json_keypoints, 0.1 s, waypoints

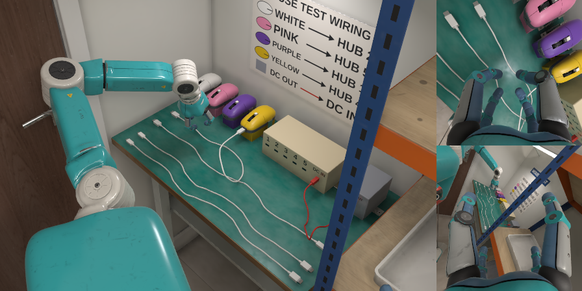R 338 -195 380, 20 97 -15, 97 -21 -9, 126, tips 0 -73 123, 72 0 123, 0 72 123, -72 0 123. L 372 623 102, 25 28 -93, 74 57 37, 35, tips 0 24 123, 24 0 123, 0 -24 123, -24 0 123. Base. Camera 31 -413 1011, 26 68 -68, 93 -37 0
{"right": {"points": [314.6, -311.3, 397.9, 266.9, -179.6, 386.2, 409.1, -210.4, 372.9], "thumb": [0.0, -72.6, 123.2], "index": [72.4, 0.0, 123.3], "middle": [0.0, 72.4, 123.3], "ring": [-72.4, 0.0, 123.3]}, "left": {"points": [342.3, 589.6, 213.7, 392.7, 638.5, 112.5, 352.3, 607.2, 92.3], "thumb": [0.0, 24.1, 123.1], "index": [24.3, 0.0, 123.4], "middle": [0.0, -24.2, 122.8], "ring": [-24.3, 0.0, 123.0]}, "base": [0.0, 0.0, 0.000]}

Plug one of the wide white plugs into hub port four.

{"right": {"points": [314.6, -311.5, 398.7, 266.9, -179.9, 386.9, 409.1, -210.7, 373.4]}, "left": {"points": [339.8, 682.0, 204.6, 369.6, 737.8, 98.9, 334.7, 698.0, 82.6], "thumb": [0.0, 24.4, 123.0], "index": [24.9, 0.0, 123.4], "middle": [0.0, -24.1, 122.7], "ring": [-24.7, 0.0, 122.9]}, "base": [-0.5, 0.1, -0.001]}
